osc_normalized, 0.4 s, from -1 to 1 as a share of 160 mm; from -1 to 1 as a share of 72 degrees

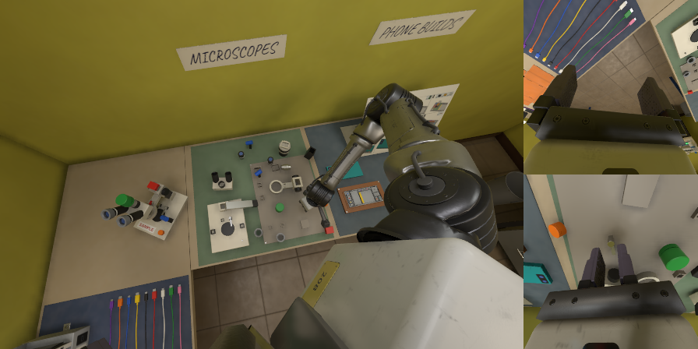R 154 -312 831, 0 0 -100, 36 93 0, 22. L 325 375 1142, 0 0 -100, 0 -100 0, 94. Base. Head -50 69. Camera 196 -43 1646, 23 -28 -93, -77 -64 0

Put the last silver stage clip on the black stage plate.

[-0.002, 0.008, -0.148, 0.000, 0.000, 0.000, 0.45, 0.000, 0.000, 0.000, 0.000, 0.000, 0.000, -1.00, 0.000, 0.000, 0.000, 0.000, 0.000]
